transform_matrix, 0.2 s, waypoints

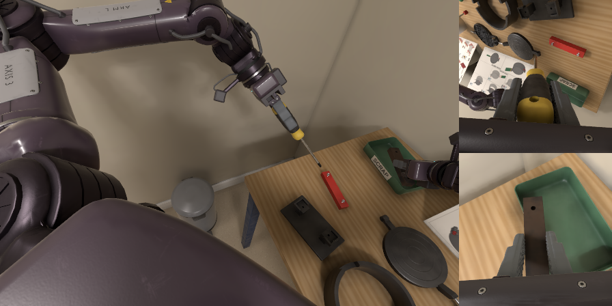R 714 -163 963, 59 37 -72, 52 -85 -1, 25. L 478 147 1149, 6 -73 -68, 65 55 -53, 33. Base. Camera 116 44 1506, 47 35 -81, 60 -80 0
right matrix: 0.618 0.523 0.587 0.714 0.374 -0.853 0.365 -0.163 0.692 -0.007 -0.722 0.963; gripper: 0.025
left matrix: -0.755 0.652 0.062 0.478 0.412 0.546 -0.729 0.147 -0.510 -0.525 -0.681 1.149; gripper: 0.033
base: 0.000 0.000 0.000

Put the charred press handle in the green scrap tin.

right matrix: 0.651 0.431 0.625 0.755 0.312 -0.903 0.297 -0.182 0.692 0.002 -0.722 0.950; gripper: 0.000
left matrix: -0.755 0.653 0.062 0.478 0.411 0.545 -0.730 0.147 -0.510 -0.526 -0.680 1.149; gripper: 0.000
